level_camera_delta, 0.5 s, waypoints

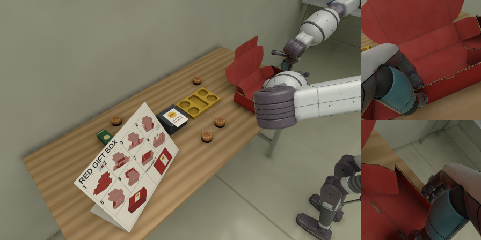R 604 864 1173, 0 99 -13, 49 11 87, 65, tips 21 16 153, 29 105 154, 6 99 155. L 474 860 981, 19 96 19, 67 1 -74, 0, tips 22 -50 152, 28 -67 152, 6 -67 152. Base. Camera 1697, -3 72 69, 100 4 0

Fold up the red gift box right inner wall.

R484502482478499528506t500493500i500493499m501505500 L500512500499501500500t504472487i501517492m500505498 B500500500
